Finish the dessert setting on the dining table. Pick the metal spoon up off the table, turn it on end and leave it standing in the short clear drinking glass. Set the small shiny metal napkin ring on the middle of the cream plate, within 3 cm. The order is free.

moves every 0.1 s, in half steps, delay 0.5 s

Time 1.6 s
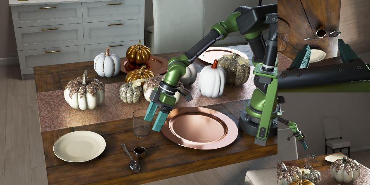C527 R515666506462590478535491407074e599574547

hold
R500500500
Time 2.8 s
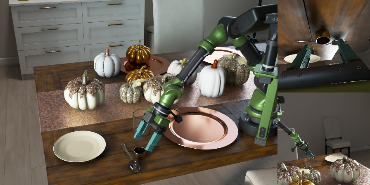C527 R508684504454585473551500414074e586584546

hold
R500500502500500500460
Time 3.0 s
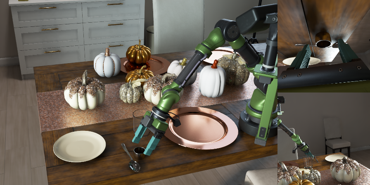C527 R506689504454585473551500414074e583586545

R500500500500500500460
R500500500500500500490
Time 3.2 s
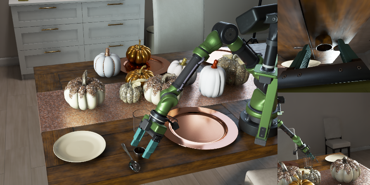C527 R505691503455585473551500414074e581588544

R500500500500500500490
R500500500500500500490
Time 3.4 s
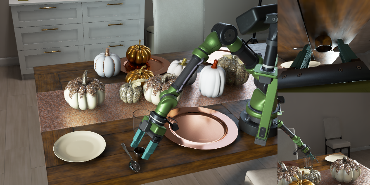C527 R505692503454585473551500414064e581589544

hold
hold
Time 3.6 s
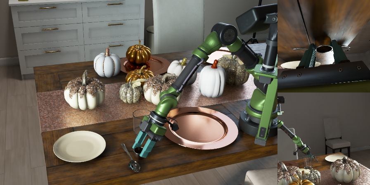C527 R505692503455585473551500414044e581589544

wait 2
R496476501
R490448502
R476424503
R460416506500502500500
R433438512498508502500
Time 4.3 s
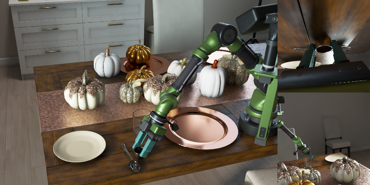C527 R505692503455585473551500414044e581589544

R408468517497514507500
R394492520496518509500
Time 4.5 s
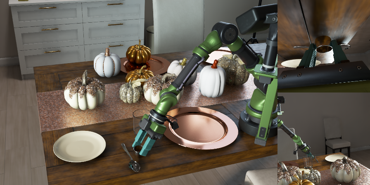C527 R505689503454585473551500414044e581588544

R389502519496518511500
R389512519496518511500
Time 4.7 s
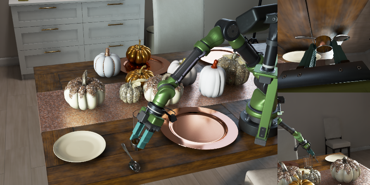C527 R502680504455585473551500414044e584586546

R392518520498520509500
R400526519498518509500
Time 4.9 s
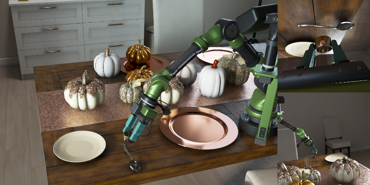C527 R493674505453584475547500412044e583586547

R407532515496516509500
R425532513498514509500
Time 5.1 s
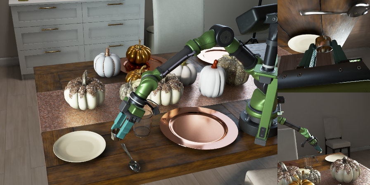C527 R482674507448582477541500409044e578591545

R449528510499510506500
R472518504499506504500
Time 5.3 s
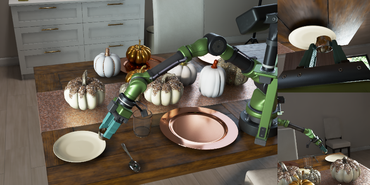C527 R470675509444580479535500406044e573599544

hold
hold
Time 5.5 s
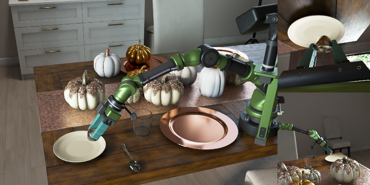C527 R459678511441579482529500404044e567609541

hold
R502516500
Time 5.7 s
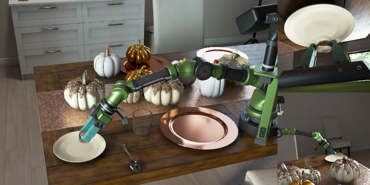C527 R452681512438577485524500403044e563621540

R502530500
R502534502500498500500
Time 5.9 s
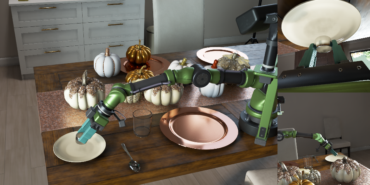C527 R450683513437576485522500403044e561629539

R502526502
R502516500
R500508500502500500524
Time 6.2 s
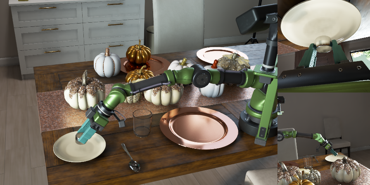C527 R450683513437576485522500403044e561629539

hold
hold
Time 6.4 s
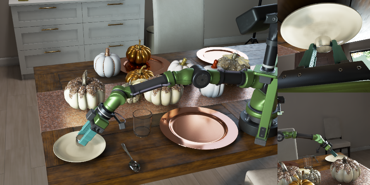C527 R450686513437576485522500403044e561630539

hold
hold
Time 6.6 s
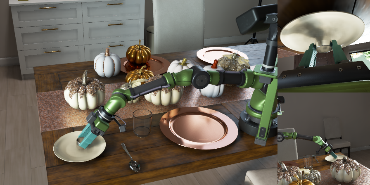C527 R450689513437576485523500403044e561630540

hold
hold
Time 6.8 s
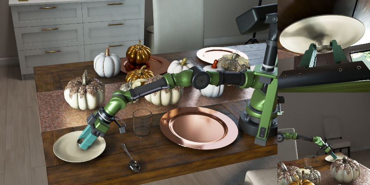C527 R450690513437576485523500403044e561631539

hold
R506476501
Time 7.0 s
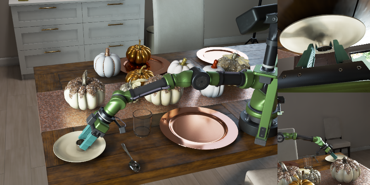C527 R450690513437577485523501403057e561631539

R515452501498502498500
R529442500488508492500
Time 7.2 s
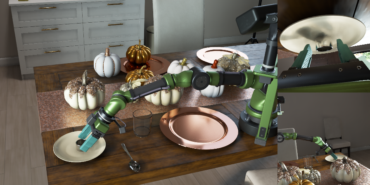C527 R450690513437577485523501403068e561631539

R545452499480514484466
R553472497468524472500
R554494495457534460500
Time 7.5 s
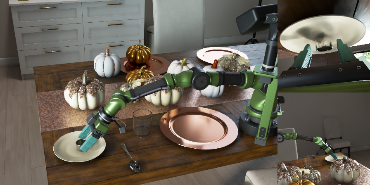C527 R451690513438577485523501403068e561631539

R554508493456540454500
R554510493459542451500
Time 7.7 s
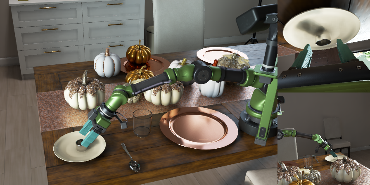C527 R453684513438577485522499402068e562625540

R554512493463544448500
R554512493467544448500
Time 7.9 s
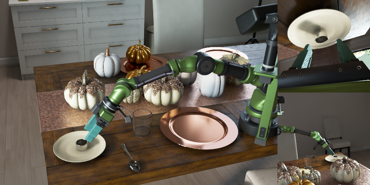C527 R458679513443580482515488402068e564617541

R554510493471544447500
R554510493474544444500
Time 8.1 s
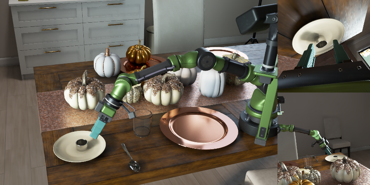C527 R464679512453585475498471404042e565613543

R554510495480544443500
R554510495484542442500
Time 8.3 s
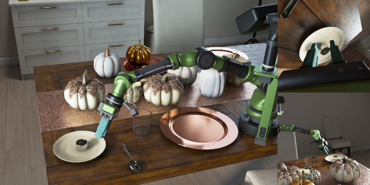C527 R470680511464588469477459412034e565613545

R552508493488540443500
R546506495493536448500
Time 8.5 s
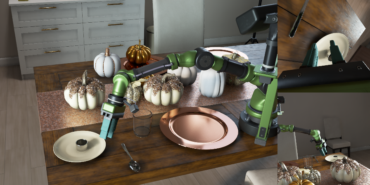C527 R475681511476590463454456423034e564614546

R538506496495528458500
R526504497498520470500
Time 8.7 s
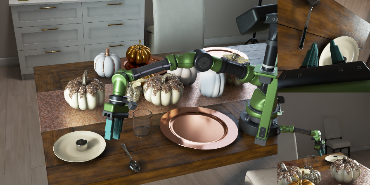C527 R481682510489590458433462436034e563616547

R514502499499510484500
hold
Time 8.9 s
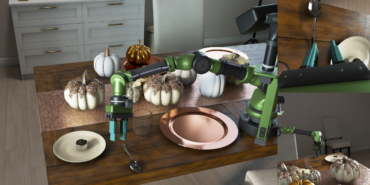C527 R487683509501589454417475450034e562618547

hold
hold
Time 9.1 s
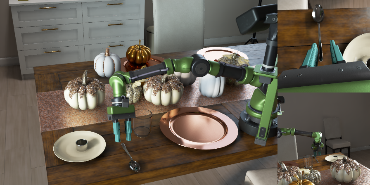C527 R492684509511587451408490461034e561621547

R500514498
R501528496
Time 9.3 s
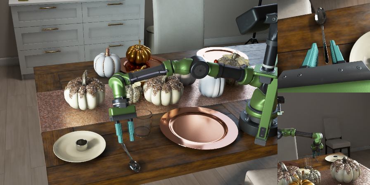C527 R494684509516585450405499468034e561623547

R500536492
R500536492502502500500
R501530494
